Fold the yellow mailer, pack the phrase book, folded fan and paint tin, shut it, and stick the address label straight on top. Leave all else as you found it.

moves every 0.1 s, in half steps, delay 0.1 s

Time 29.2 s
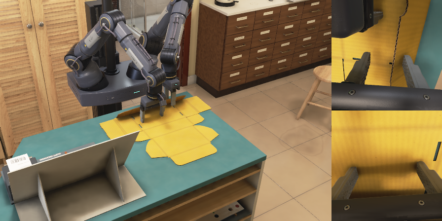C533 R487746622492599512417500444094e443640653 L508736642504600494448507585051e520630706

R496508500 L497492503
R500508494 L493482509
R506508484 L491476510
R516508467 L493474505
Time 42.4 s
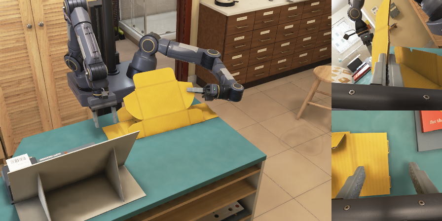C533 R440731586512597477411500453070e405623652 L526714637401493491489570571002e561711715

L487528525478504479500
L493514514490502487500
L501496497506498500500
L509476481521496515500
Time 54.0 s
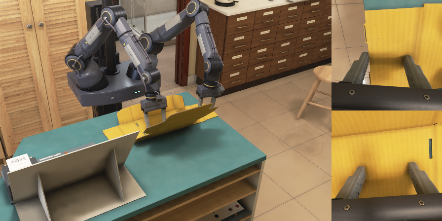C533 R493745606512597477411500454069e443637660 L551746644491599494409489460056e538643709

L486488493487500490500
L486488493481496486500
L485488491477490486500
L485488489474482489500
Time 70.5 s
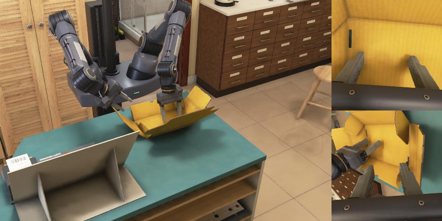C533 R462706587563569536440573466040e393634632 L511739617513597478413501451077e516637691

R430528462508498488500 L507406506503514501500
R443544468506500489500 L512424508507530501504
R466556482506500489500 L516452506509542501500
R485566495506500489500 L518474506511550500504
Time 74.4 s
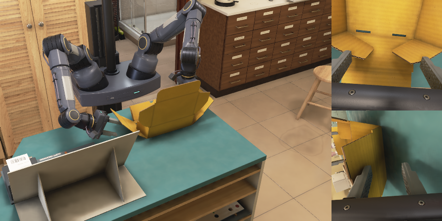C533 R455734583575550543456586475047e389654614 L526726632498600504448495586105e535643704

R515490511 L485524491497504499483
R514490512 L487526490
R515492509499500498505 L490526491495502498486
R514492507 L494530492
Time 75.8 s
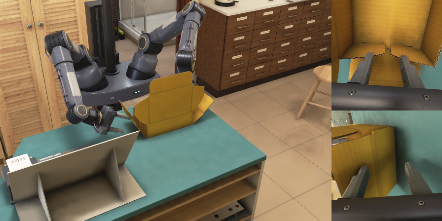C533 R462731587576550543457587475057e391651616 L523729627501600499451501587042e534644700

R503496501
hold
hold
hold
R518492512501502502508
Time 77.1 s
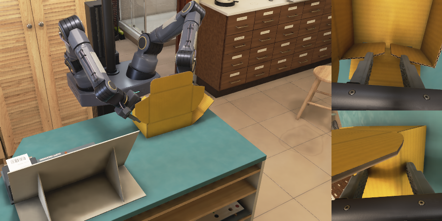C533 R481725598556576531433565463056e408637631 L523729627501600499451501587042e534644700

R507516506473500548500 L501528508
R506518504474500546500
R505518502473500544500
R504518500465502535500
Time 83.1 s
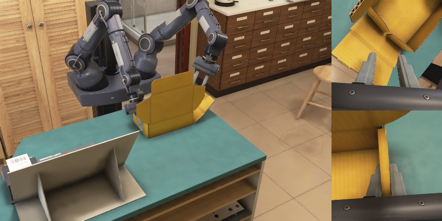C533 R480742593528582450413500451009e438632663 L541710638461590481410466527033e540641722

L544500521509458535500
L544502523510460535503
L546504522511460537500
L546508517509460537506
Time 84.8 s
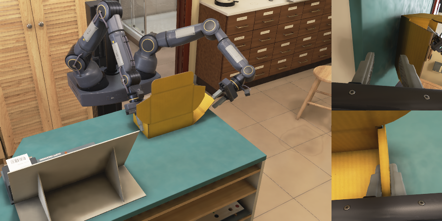C533 R480742593528582450413499451009e438632663 L558736642425550458456414475039e559672723

hold
L497498497
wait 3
L462488481500498500511
L425476462500498500526
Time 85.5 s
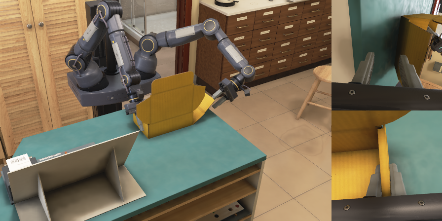C533 R480742593528582450413499451009e438632663 L557736641425551457456414475039e559670722

L412466452e484466494
L414462452499500498533
L418464454501500497500
L420466454503500492505
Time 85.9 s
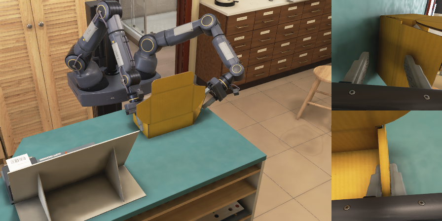C533 R480742593528582450413500451009e438632663 L541730632425551457456414475063e556664721

L432474462510500483500
L444484470516500471489
L461498480523500462500
L476510489527500456496
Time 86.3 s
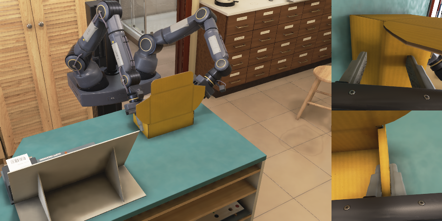C533 R480742593528582451413500451009e438632663 L525724623435566462443425467061e545650712

L487514495528500453500
L493514499527500452500
L496516500527500452500
L497516499525500452500
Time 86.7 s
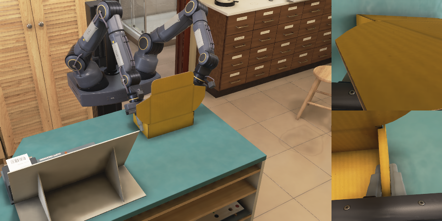C533 R480742593528582450413499451009e438632664 L523727621459588476424453456057e535642706

L499516498513496453500
L503516497499494452494
L507516495488496457500
L509516496483498466487
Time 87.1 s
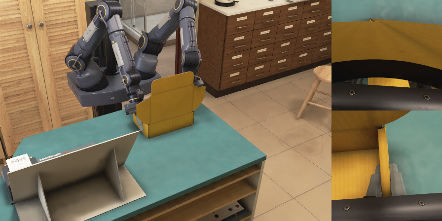C533 R480742593528582450413499451009e438632664 L523731620497599484414489450057e520634699

L510520498480498469500
L510522498478498474482
L507522497475500478500
L505524496475500482495
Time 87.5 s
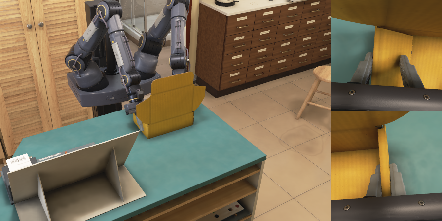C533 R480742593528582450413499451009e439632663 L526735620519593468414500450039e512630698

L506522498476500484500
L505522496479500487500e421494462
L504518498483500490495e400500453
L503516503491500493500e412506457
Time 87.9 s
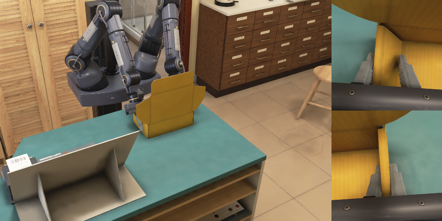C533 R480742593527582450413499451009e439632663 L527739619527585454413500450035e501628694

L502514504497500497495
L503510503
L503510503502498499490
L507508506
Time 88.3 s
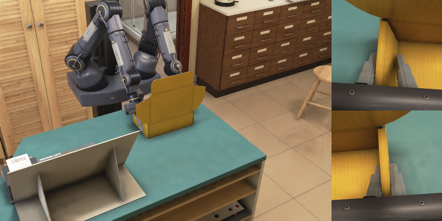C533 R480742593528582450413499451009e439632663 L527740619529581449413500450028e487629688

L509508507504500498490
L509508507505500496490
L509506507505498496490
L509504507505498496490
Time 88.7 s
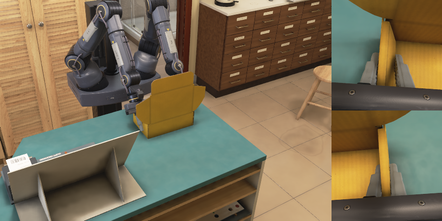C533 R480742593528582450413500451009e439632663 L528740620527582449413498451022e490628689

L509504507504498494490
L507502506504498494490
L507500506505498496491
L504500505
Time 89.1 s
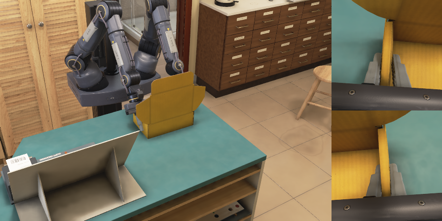C533 R480742593528582450413500451009e438632663 L529740620528582449413498450011e492628690

L501498502503500497497
hold
hold
L499502503
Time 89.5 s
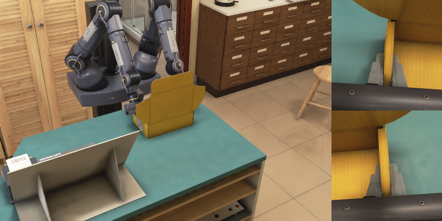C533 R480742593528582450413500451009e438632663 L529740620529582450413500450009e493628691

L499512503
L499520503
L499526503e448524459
L499528503e445528456
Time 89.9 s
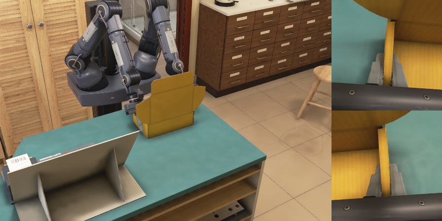C533 R480742593528582450413499451009e439632663 L529741620529582450413500450009e486630687

L501528502502498499504e455528460
L501526502e443530457
L500528500e435534454
R497506499498500501511 L501532502500498500511e433536450
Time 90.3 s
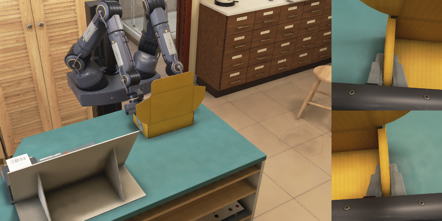C533 R480742593528582450413500451009e439632663 L529742621529582451413501450009e487630686

L503530501501498497500
L503526501503502492500
L503524501506504489500
L503524501506504489500
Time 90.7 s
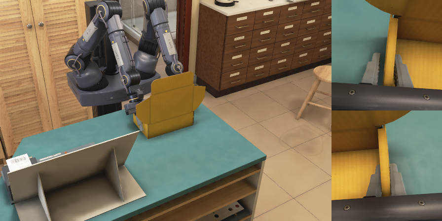C533 R480742593528582450413499451020e439632663 L530742621531582452414503449020e488630687

L497516499500500500500
L492508497493500509500
L493506494493502509500
R497506499 L497506497
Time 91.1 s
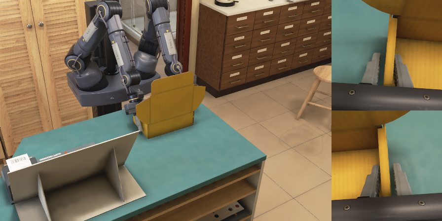C533 R480742593527583451413499451020e439632663 L530742621530583452414502449020e492629689

L499506498497500499500
hold
hold
R496494502501500502505 L496506502501500502508
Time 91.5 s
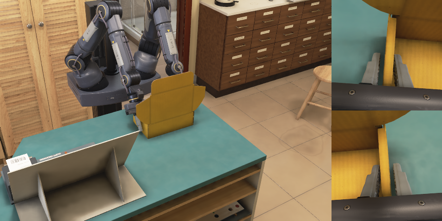C533 R480742593527583451413499451020e439632663 L530742621529583452414501450020e491629688

R497484503503500503500 L496492502503500501500
R500476504503500503500 L503478501503500501500
R494458507510500504513 L504456498504502500513
R486438508519500509500 L499438507511504506500
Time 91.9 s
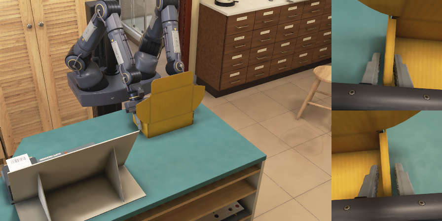C533 R480739593526584453413499451025e436630664 L529741622528585455414501450026e503628695

R470428502526500515522 L503428518518512507503
R448430490532498519500 L514428522525528507500
R424444469534498518529 L521436524525538507500
R408460452531500517500 L527444523524544505500
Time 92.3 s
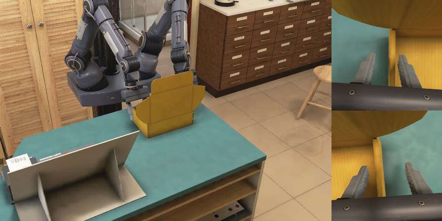C533 R472723592515595473414499450066e419624657 L531725625517592465407504463036e519628712

R403476441526500515521e474514448 L528452521522548501503
R408492432520498511500e486522447 L529460516520548500500
R411504423515496509504 L531464511518548501500
R417514418512496508500 L528468505515550500500
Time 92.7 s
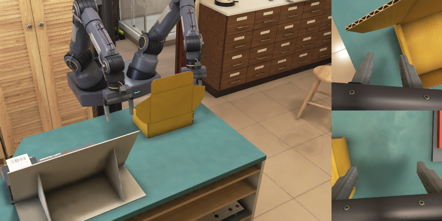C533 R451719578506599491414500449098e414628645 L538715629505597477400505499039e525630715

R424522413509496507500 L529472501513552499500
R431526414507496506500 L527476497513550499500
R443532422506496504500 L526478495512550497500
R456542432503496503500 L525478492510552498500
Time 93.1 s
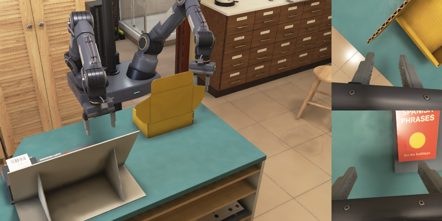C533 R437723562501600498416500446098e413636633 L544709629499599485405504532039e528633713

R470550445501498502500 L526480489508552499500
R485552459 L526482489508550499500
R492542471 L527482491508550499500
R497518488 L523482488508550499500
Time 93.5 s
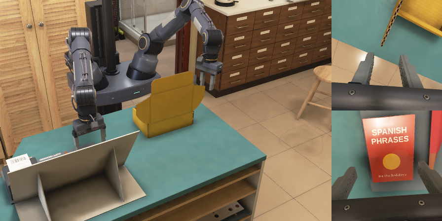C533 R430734549500600500417500445098e413649621 L550705626496600493426501567039e532639706

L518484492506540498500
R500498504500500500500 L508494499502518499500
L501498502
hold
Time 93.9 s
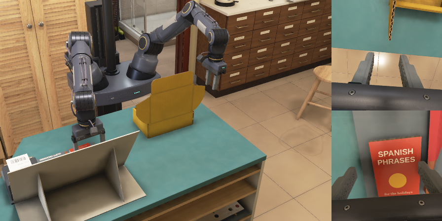C533 R430736547500600500417500445098e413651620 L554702624495600499446498584039e533643701

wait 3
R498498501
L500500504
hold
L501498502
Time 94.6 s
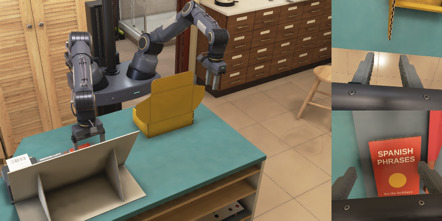C533 R430736547500600500417500445098e413651620 L554703624495600499446498584039e533643701

hold
R495500504
R482500514
R469502524500498500500
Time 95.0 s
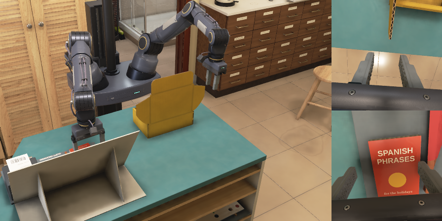C533 R428736548500600500417500445098e412650620 L554702624495600499446498584039e533643701

R472510521
R481516510
R490512502
hold
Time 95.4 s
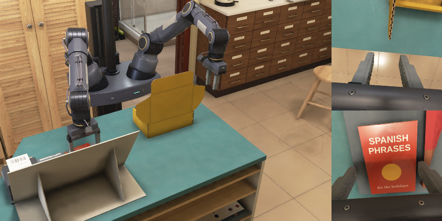C533 R424739551500600500417500444098e410647621 L554702624495600499446499584039e533643701

R499498503
hold
R498500501
R498506501
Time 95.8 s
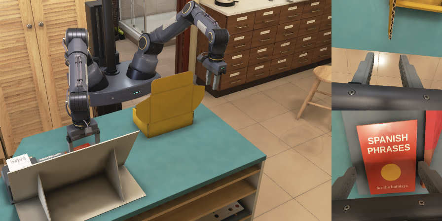C533 R424739551500600500417500444098e410648621 L554702624495600499446499584039e534643701

R498514501500498500500
R499518503
R499518503500500500478
R499514503
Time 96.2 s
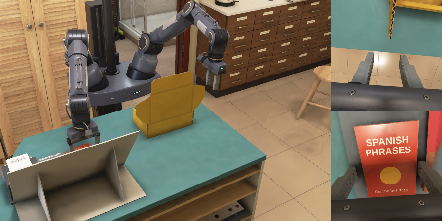C533 R423743551500600500418500443098e410649620 L554702624495600498446499584039e534643701

hold
hold
R501498502
hold
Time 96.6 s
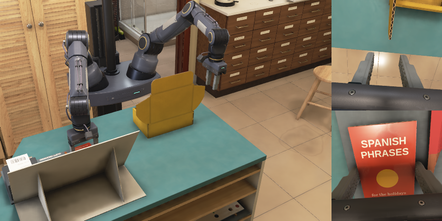C533 R423744551500600500418500443084e410649620 L554702624495600499446499584039e533643701

hold
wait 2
R499478503
R500456506
R508436518
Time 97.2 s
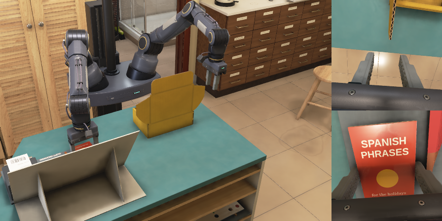C533 R424741551500600500418500443084e410649620 L554702624495600499446498584039e533643701

R516428532
R530428555500502500500e509448553
R542436573500504500500
R553446588500504500500
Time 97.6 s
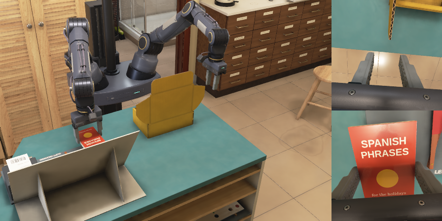C533 R430725562500600499417500445084e411636633 L554702624495600499446498584039e534643701

R554462592500504500500
R559476592500504500500
R562488591503504501500
R573494584502504499500
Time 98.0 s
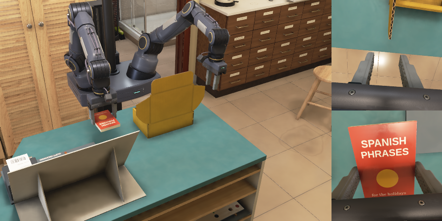C533 R442719580500600499415499447084e411628643 L554702624495600499446498584039e534643700

R580496577500504500500
R588498574
R587502567
R582504556502502499500
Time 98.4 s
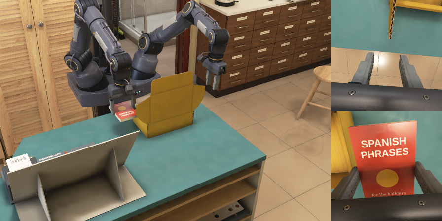C533 R463719598499600499414499449084e419626653 L554702624495600499446498584039e534643700

R584504549e552514519
R586508544
R582510539
R582510539499500498500 L496498502
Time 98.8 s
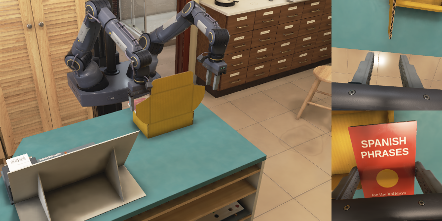C533 R479721606499600500413499450084e427628656 L554702624495600498446499584039e534643700

R576508535
R544504523
R514500507
hold
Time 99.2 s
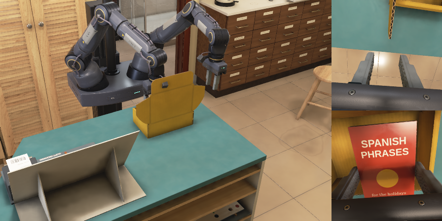C533 R493722612500600500413500450084e437633658 L554703624495600498446499584039e533643701

hold
hold
hold
R496498500
hold
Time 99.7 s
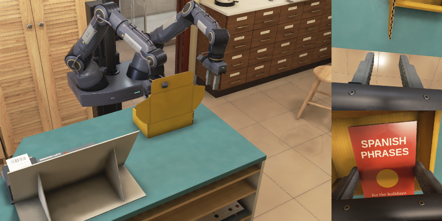C533 R493722612500600500414500450084e437633658 L554702624495600498446499584039e533643701

R496498500
hold
hold
hold
R500520496
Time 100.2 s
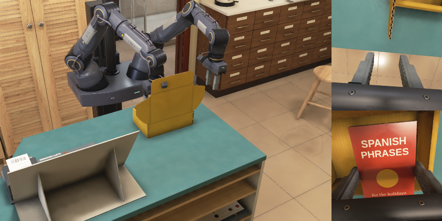C533 R492722612500600500413500450084e436633658 L554702624495600498446499584039e533643701

R502542490
R501556493
R499558498
R497558499
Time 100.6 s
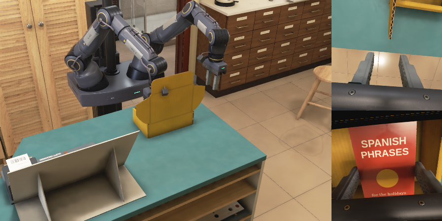C533 R493732610500600500414500450084e439636656 L554703624495600498446499584039e534643701

R498554501
R498544501
R496534502500500500510
R496518502500500500509
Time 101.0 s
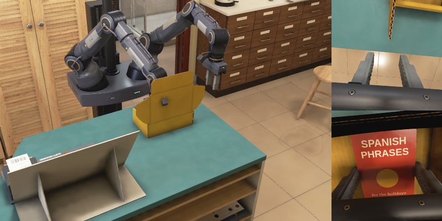C533 R493744610500600500414500450084e443640653 L554703624495600498446499584039e533643701

R498506501
R498500501
hold
hold
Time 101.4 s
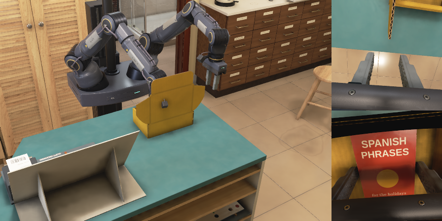C533 R493745610500600500414500450093e444641653 L554702624495600498446499584039e534643701

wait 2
R498474501
R498446501
R496424502
R491414499500500500489e475472519
